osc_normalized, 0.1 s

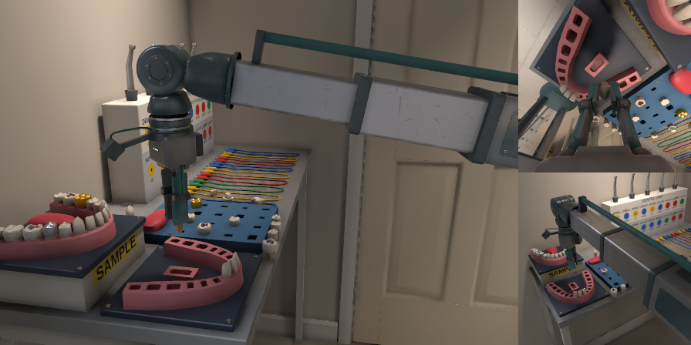R 800 67 974, 0 0 -100, 73 -68 0, 16. Base. Camera 538 674 1241, 19 -94 -30, -98 -20 -1

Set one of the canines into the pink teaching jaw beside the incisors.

[-0.108, 0.083, -0.016, -0.009, 0.000, -0.025, 0.68, 0.000, 0.000, 0.000]
